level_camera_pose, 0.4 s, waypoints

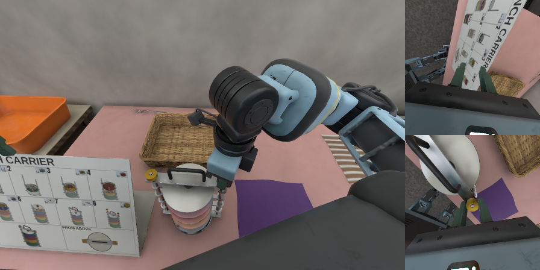R 51 330 183, -1 100 -1, 44 1 90, 26. L -375 239 169, 0 100 0, -7 0 100, 32. Base. Head -18 46. Camera 1370, 0 72 70, 100 0 0
R513583296499600499544501590026 L406560292500600500493500600032 B500500500 E500500

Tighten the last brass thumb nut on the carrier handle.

R513583296499600500589501545023
